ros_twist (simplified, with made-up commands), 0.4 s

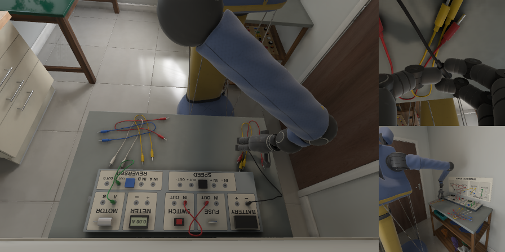R 680 -110 53, -38 -8 -92, -19 -97 16, 0, tips 0 -11 158, 15 12 160, -15 1 159. Base. Camera 961 -482 793, -49 17 -86, 21 97 8

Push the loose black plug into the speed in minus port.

twist: {linear: {x: 0.043, y: -0.043, z: 0.178}, angular: {x: 0.43, y: -0.44, z: 0.19}}
gripper: {position: 0.001}
thumb: {thumb_x: 0.000, thumb_y: 0.003, thumb_z: -0.002}
index: {index_x: 0.000, index_y: 0.000, index_z: 0.000}
middle: {middle_x: 0.000, middle_y: 0.000, middle_z: 0.000}
cmd_vel: {linear: {x: 0.000, y: 0.000}, angular: {z: -0.002}}
